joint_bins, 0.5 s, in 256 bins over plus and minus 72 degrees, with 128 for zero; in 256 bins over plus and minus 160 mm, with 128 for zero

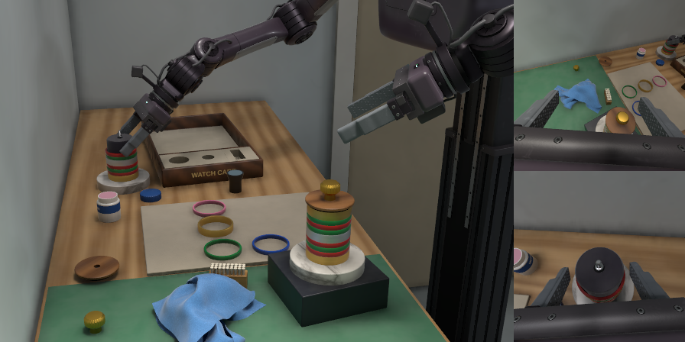R joints 19 46 -32 86 -20 -36 -114, 640 -332 99, 72 -4 -69, -5 -100 0, 82. L joints -20 47 43 122 -74 2 -123, 459 332 322, 67 -51 -54, -61 -79 -1, 110. Torso joints 822. Base. Camera 922 1054 587, -37 -85 -37, -91 40 0

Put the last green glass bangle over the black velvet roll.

118 135 128 157 127 114 137 190 128 128 127 127 128 128 128 255 128 128 128 128
